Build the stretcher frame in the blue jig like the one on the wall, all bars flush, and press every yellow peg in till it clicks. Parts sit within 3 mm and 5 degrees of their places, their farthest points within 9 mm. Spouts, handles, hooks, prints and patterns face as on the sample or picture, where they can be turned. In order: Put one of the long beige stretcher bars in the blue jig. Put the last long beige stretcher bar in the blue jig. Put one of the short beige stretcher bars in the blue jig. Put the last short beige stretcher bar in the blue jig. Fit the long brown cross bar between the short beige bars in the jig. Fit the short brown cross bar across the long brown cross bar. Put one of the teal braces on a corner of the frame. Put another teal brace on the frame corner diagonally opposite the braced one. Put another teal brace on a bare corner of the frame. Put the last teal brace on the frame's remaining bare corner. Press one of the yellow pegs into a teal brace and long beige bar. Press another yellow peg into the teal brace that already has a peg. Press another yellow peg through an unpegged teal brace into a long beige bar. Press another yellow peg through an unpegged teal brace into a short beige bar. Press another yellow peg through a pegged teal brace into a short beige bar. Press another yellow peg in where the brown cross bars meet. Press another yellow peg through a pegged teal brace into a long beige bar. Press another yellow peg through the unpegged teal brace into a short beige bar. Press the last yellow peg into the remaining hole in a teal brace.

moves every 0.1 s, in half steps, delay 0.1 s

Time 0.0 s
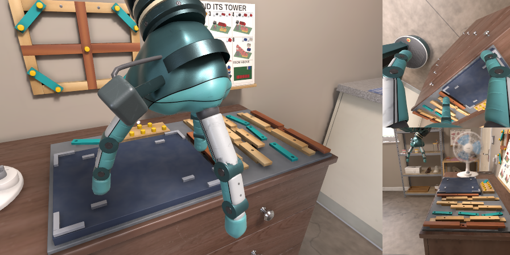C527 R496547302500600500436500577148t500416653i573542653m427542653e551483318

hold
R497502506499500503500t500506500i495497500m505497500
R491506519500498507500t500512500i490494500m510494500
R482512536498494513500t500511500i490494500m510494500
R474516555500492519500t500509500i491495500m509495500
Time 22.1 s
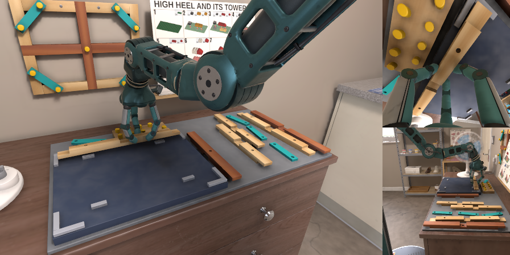C527 R465587400503599489545489411033t500473654i520512653m480512654e515529341

R498502504
R498502501506500503500
R502504496514500508500
R502506496515500510500t500505498i500500499m500500498
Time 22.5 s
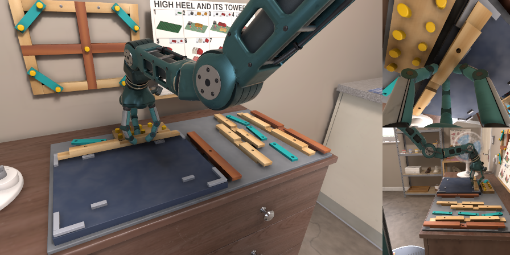C527 R465588400502599490545490411033t500473654i520512653m480512654e515529340

R502508499513500506500t500508496i501501498m500500497
R500506500506500503500t500511494m500500496
Rt500515493i500500498
Rt500519492i499499499m503499498
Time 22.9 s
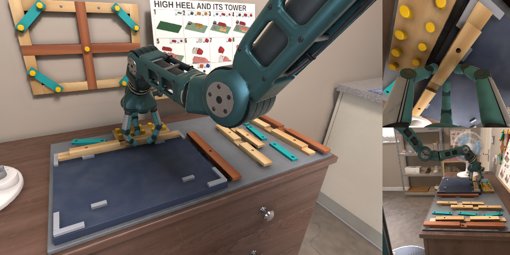C527 R465589400498600499545500411035t500472653i521512652m478512651e518533335

Rt500521492i497498500m504498500
Rt500517494m504498501
Rt500505498i499499500m501499500
Rt500499500i500500499m500500499
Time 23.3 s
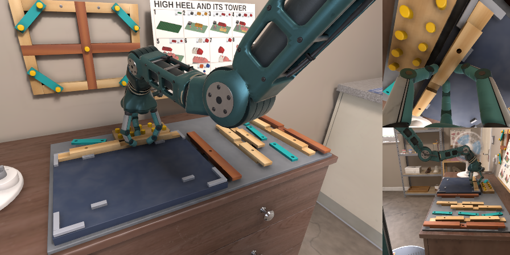C527 R465590400498600499545500411035t500474653i522513652m478513652e518533335

Rt500498499i501501499m499501498
Rt500499499i502501499m498501499
Rt500499500i503502500m497502500
R500498500t500497500i504502500m496503500
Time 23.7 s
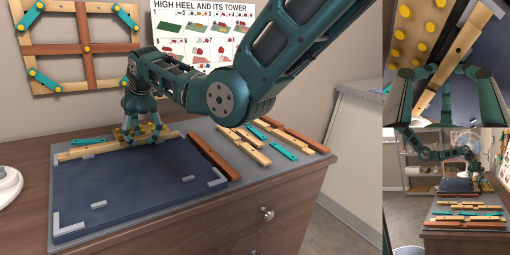C527 R465590400498600499545500411039t500470653i523513651m477513651e518533335

R503486501500502500500i504502500m496502500
R508474502500504500500i503502500
R527468507500510500500t500498500
R549470513500518500500t500499500i501501501m499500501
